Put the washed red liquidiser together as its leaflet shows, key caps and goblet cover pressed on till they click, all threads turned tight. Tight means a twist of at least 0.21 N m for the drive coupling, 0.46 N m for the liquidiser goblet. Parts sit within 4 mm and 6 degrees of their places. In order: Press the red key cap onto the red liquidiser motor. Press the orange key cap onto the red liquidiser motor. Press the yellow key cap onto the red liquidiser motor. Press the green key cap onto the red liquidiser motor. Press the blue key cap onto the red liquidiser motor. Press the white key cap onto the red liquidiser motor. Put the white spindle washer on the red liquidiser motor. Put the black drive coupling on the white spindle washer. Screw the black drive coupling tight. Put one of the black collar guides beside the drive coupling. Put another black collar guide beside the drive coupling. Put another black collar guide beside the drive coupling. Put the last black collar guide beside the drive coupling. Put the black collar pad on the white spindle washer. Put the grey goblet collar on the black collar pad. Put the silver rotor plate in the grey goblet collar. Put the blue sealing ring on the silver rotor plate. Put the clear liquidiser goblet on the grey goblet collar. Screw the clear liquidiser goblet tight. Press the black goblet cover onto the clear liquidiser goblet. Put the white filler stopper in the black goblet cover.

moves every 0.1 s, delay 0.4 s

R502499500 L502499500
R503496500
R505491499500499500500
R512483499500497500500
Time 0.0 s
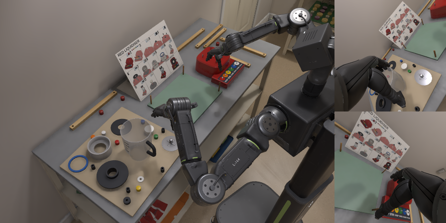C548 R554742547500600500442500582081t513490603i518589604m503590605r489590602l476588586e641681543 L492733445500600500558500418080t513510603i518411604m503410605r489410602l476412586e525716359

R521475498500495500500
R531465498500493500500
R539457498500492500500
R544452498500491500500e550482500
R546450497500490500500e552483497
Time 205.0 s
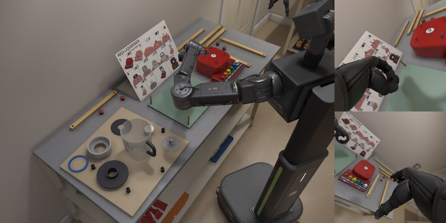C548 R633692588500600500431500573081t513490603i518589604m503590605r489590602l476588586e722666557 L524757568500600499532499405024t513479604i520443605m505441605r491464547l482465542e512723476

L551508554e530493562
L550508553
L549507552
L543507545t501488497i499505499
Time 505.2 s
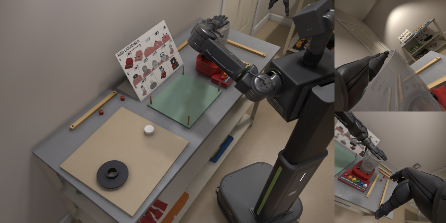C548 R633692588500600500432500573081t513490603i518588605m503590605r489590602l476588586e722665557 L568737613524589539452546425024t545412563i522380581m503371586r485378582l466396570e531681512

L502505495499526500500e509531520
L502505495499525499500t506502499
L502505495499520499500l501504504
hold
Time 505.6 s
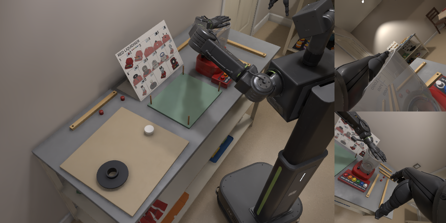C548 R633692588500600500432500573081t513490603i518588605m503590605r489590602l476588586e722665557 L569737612534589532433546441024t545413563i522380581m503371586r485378582l466396571e532685516

Ll501504504
Lt506501498l501504505
hold
Li500501501
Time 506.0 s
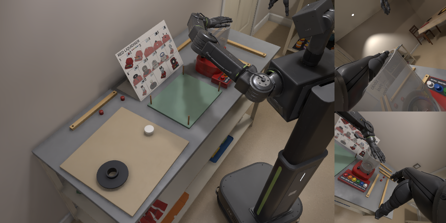C548 R633692588500600500432500573081t513490603i518588605m503590605r489590602l476588586e722665557 L569737611541589521420546460024t546413563i523380581m503371586r485378582l467396571e536693522

L503503498l500504505
L502498497l500505505
L502493497500499500500t507502498i500501502
L502493498500492500500l501506506
L501494499500484500500t502501499i499500500l501503504
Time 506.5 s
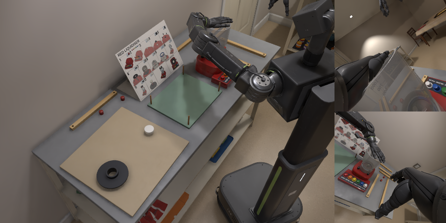C548 R633692588500600500432500573081t513490603i518588605m503590605r489590602l476588586e722665557 L569737610541589521420546461024t546413563i523380581m503371586r485378582l467396571e536694523

L501497500500477500500t497499501i500499498
L500498500500475500500t495499501i500499498l500502502
L500499501500474500500t496499501l500501500
L499499501500474500500l499499498
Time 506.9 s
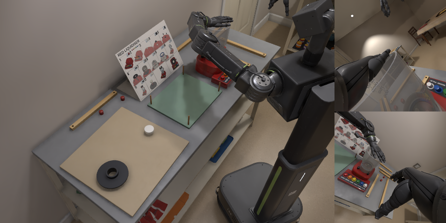C548 R633692588500600500432500573081t513490603i518588605m503590605r489590602l476588586e722665557 L569735611539589523423546456025t552414561i522380583m503371586r485379582l467400575e534691520

L499500502500474500500
L499500502500474500500l499497497
L500499502501474500500l500497497
L500499501501474500500l500498498
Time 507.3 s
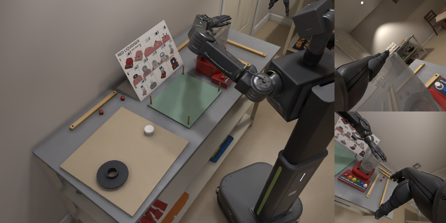C548 R633692588500600500432500573081t513490603i518588605m503590605r489590602l476588586e722665557 L569735612531589533438546436025t547413562i522379581m503371586r485379582l467400575e530685513

L499499501500474500500
L499499501500474500500
L498499501500474500500
L499499501500474501500e515487508
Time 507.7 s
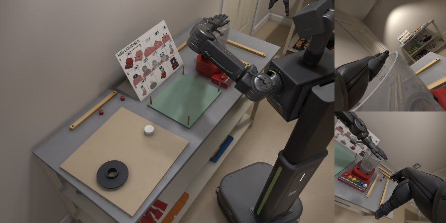C548 R633692588500600500432500573081t513490603i518588605m503590605r489590602l476588586e722665557 L568735613521589541460546421025t547413562i522379581m503371586r485379582l467397572e530680511

L498500501500474501500e512494509
L498499501500474501500e508502510
L498500501500474501500e505509512
L498501500500476500500e503514512
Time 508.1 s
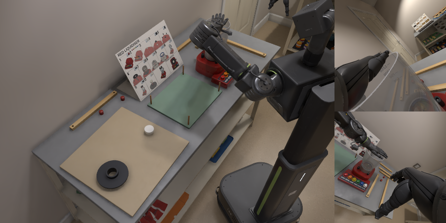C548 R633692588500600500432500573081t513490603i518588605m503590605r489590602l476588586e722665557 L568735614509589545485546413025t547413562i522379581m503371586r485379582l467397572e534675511

L499506500500484500500
L499510500e497518508
L500510500e497515506
L499507499501501501500
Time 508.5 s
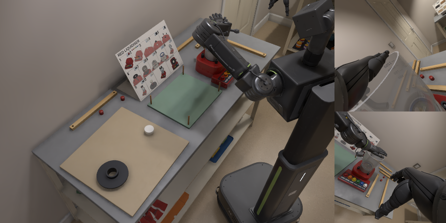C548 R633692588500600500432500573081t513490603i518588605m503590605r489590602l476588586e722665557 L567735615497589546507546412025t547413562i522379581m503371586r485379582l467397572e536675513

L500506499500509500500t501501501
L501506499500517500500t501501502
L501506498500524500500
L501505497501526500500t501501503l500502502
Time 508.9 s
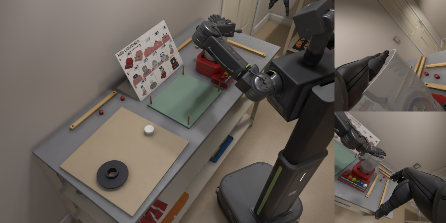C548 R633692588500600500432500573081t513490603i518588605m503590605r489590602l476588586e722665557 L566737615492589545516546413024t547412561i522379581m503371586r485379582l467396570e535679516

L502505497501527500500
L502505497501527500500t501502503
L502505497500528500500l501502503
L502505497500528500500t502503503
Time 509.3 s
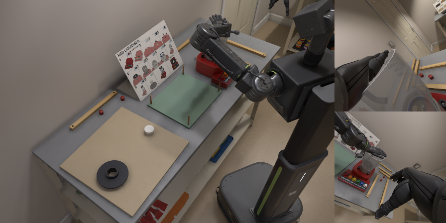C548 R633692588500600500432500573081t513490603i518588605m503590605r489590602l476588586e722665557 L567737615499589546501546411023t546411561i522379581m503371586r485379582l466396570e533681514

L502505497500527500500
L502506497500527500500t503503504e500510506
L502506496500527500500t502503504e501512508
L501506496500527500500l502503503
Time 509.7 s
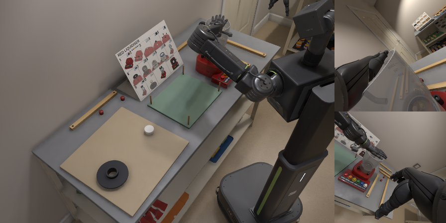C548 R633692588500600500432500573081t513490603i518588605m503590605r489590602l476588586e722665557 L568737614512589544475546415023t545411561i522379581m503371586r485379582l466396570e530681511

L501506495500527500500t503503504
L502506495500528500500t504504504l502502502e504523515
L502506495499528501500t505504503e505528517
L501506495499527501500t505504503
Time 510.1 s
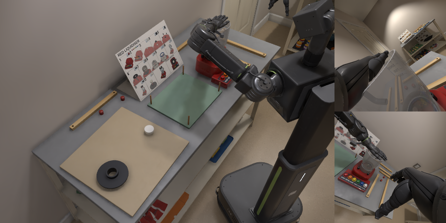C548 R633692588500600500432500573081t513490603i518588605m503590605r489590602l476588586e722665557 L569737613526588539450547427024t544412562i522379581m503371586r485379582l466397571e531682513

L500507495499527501500
L501507495500525500500
hold
L502506496500510501500
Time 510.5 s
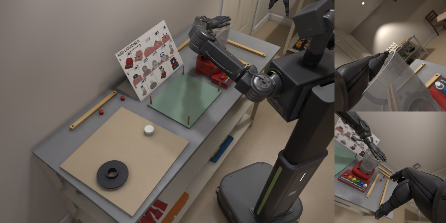C548 R633692588500600500432500573081t513490603i518588605m503590605r489590602l476588586e722665557 L569737612535588531432547443024t545412563i522379581m503371586r485379582l467397572e532686516

Lt505504503
hold
hold
L502500500t504504503
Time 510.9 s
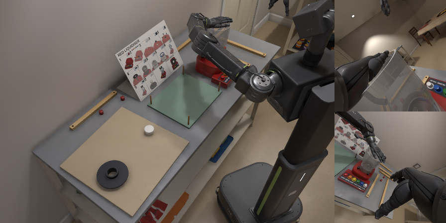C548 R633692588500600500432500573081t513490603i518588605m503590605r489590602l476588586e722665557 L569737610542589521421547461024t546412562i522379581m503371586r485379582l467397571e536694523

L502495502500499501500t504503503
L503493503500493501500t506504503
L502494503500486501500t506504502
L502497501500480500500t502501501l499500500
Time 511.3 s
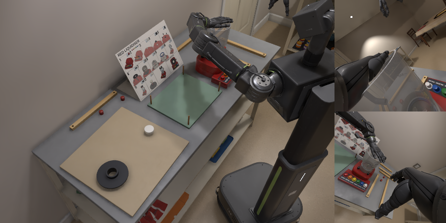C548 R633692588500600500432500573081t513490603i518588605m503590605r489590602l476588586e722666557 L569737610541589520420546461025t546413562i522379581m503371586r485379582l467397571e537694523

L501498500501477500500l499499499
L501499500501476500500
L500499501500475500500t496498499l500499499
L500499502500475500500t496497498l500499499
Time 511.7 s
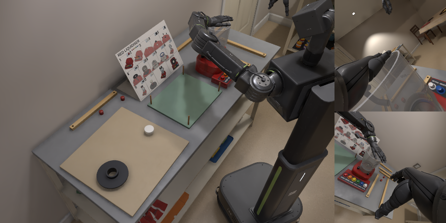C548 R633693588500600500432500573081t513490603i518588605m503590605r489590602l476588586e722666557 L570735612539589523424546454028t551416565i522379581m503371586r485379582l468398573e536692522

L499499502500475500500
L500499501500476500500
L500499501501476501500t499499499
L499499501501476501500
